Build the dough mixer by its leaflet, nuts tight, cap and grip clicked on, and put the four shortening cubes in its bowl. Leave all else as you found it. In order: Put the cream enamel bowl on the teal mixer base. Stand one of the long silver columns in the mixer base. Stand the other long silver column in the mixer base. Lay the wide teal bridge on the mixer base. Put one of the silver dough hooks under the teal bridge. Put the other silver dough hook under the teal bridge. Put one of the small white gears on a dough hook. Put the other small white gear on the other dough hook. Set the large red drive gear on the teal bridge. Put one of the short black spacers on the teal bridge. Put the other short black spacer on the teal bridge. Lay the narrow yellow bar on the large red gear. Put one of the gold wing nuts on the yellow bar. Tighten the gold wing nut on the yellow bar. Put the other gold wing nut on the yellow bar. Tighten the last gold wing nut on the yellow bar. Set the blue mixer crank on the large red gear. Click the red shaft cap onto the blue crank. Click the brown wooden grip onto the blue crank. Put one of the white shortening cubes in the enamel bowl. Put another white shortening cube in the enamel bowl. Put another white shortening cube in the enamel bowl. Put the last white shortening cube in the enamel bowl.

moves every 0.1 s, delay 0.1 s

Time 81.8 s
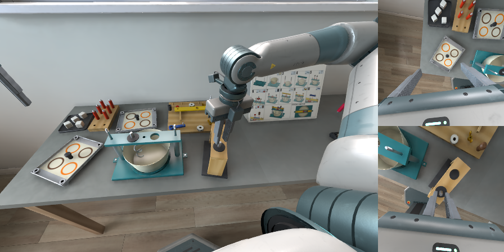C544 R534596330500600500594500535024e618519338 L357564338500600500593500537128e357513254 E478544

R501520498
R500514499
R500508499
hold
hold
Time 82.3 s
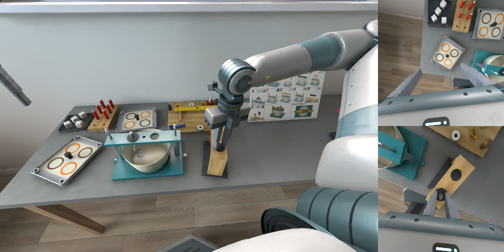C544 R534602330500600500594500535024e617521339 L357563338500600500593500537128e357513254 E478544

hold
R500499499500499500476
hold
hold
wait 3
R501492499
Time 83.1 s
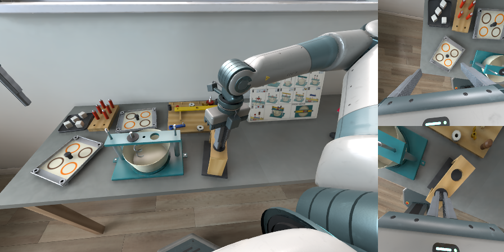C544 R534602330500600500593500536011e617521339 L357563338500600500593500537128e357513254 E478544

R501484499
R501468499
R500454499e503478490
R500441499e503472487
R500433499e503468485
